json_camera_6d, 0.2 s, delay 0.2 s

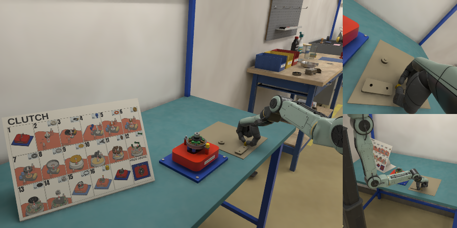R 334 132 1179, -4 91 42, -46 -39 80, 0, tips 23 40 129, 25 67 131, 8 52 83, -13 48 74. Base. Camera 587, 3 -92 -39
{"arm": {"position": [0.334, 0.132, 1.179], "rotation": [-0.884, 0.160, -0.438, -0.465, -0.387, 0.796], "gripper": 0.000, "thumb": [0.023, 0.040, 0.129], "index": [0.025, 0.067, 0.131], "middle": [0.008, 0.052, 0.083], "ring": [-0.013, 0.048, 0.074]}, "base": [0.000, 0.000, 0.000]}

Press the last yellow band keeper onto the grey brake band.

{"arm": {"position": [0.334, 0.126, 1.177], "rotation": [-0.884, 0.160, -0.438, -0.465, -0.387, 0.796], "gripper": 0.000, "thumb": [0.023, 0.047, 0.126], "index": [0.026, 0.061, 0.128], "middle": [0.008, 0.052, 0.078], "ring": [-0.013, 0.050, 0.069]}, "base": [0.000, 0.000, 0.000]}
